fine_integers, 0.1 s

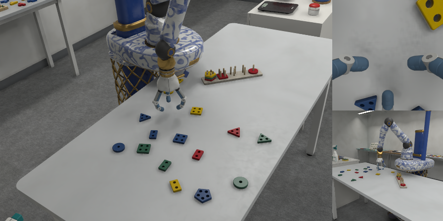R 318 -199 36, -1 0 -100, 81 -58 -1, 58, tips 0 -36 138, 33 19 139, -32 19 139. Base. Camera 1226 -944 833, -64 51 -57, 66 75 -7
31767,-19861,3622,-27884,-14309,158,5836,0,-3644,13819,3272,1887,13898,-3220,1888,13873,0,0,0

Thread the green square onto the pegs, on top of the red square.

31746,-19850,3637,-27884,-14309,158,5818,0,-3608,13800,3266,1876,13906,-3207,1889,13881,2417,-5593,-5
